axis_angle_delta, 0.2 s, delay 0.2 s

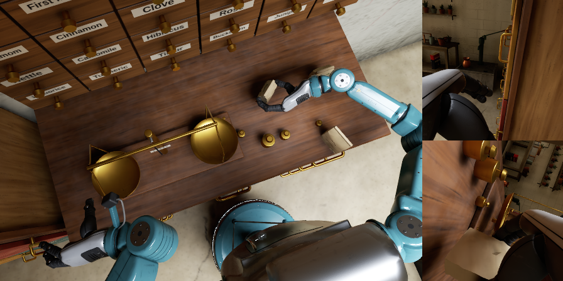R 558 -129 87, 69 56 -45, -63 77 0, 56, tips 15 11 124, 21 82 125, 4 82 125. L 352 443 392, 61 41 -68, 47 -88 -10, 96, tips 15 12 123, 21 -106 124, 4 -106 125. Camera 299 154 1081, 17 -6 -98, -34 -94 0

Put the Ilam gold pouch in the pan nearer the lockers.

right position: -0.8 -0.3 -3.6; rotation: 0.20 0.18 0.96 0.8; gripper: 4.1; thumb: 0.0 1.0 -0.1; index: 0.0 -0.6 0.0; middle: 0.0 -0.3 0.0
left position: 0.0 0.0 0.0
